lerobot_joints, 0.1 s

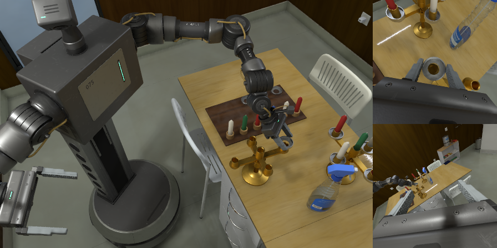R joints -25 79 87 137 -65 20 -53, 391 -398 579, 80 52 -30, 49 -86 -16, 110. L joints 86 34 -100 85 -51 -33 -46, 718 270 198, 64 4 -77, 4 -100 -1, 56. Torso joints 772. Camera 792 -488 1195, -36 51 -78, 86 51 -6
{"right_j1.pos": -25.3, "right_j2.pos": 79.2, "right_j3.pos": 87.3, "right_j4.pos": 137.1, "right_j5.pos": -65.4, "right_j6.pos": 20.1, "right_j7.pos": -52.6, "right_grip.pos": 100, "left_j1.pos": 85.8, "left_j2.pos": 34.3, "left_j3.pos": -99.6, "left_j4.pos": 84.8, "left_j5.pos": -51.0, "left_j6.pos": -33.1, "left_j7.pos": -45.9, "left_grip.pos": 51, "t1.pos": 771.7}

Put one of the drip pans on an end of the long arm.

{"right_j1.pos": -25.3, "right_j2.pos": 79.2, "right_j3.pos": 87.2, "right_j4.pos": 137.0, "right_j5.pos": -65.4, "right_j6.pos": 20.1, "right_j7.pos": -52.6, "right_grip.pos": 100, "left_j1.pos": 85.5, "left_j2.pos": 34.2, "left_j3.pos": -99.7, "left_j4.pos": 84.5, "left_j5.pos": -50.5, "left_j6.pos": -33.2, "left_j7.pos": -46.2, "left_grip.pos": 42, "t1.pos": 771.7}
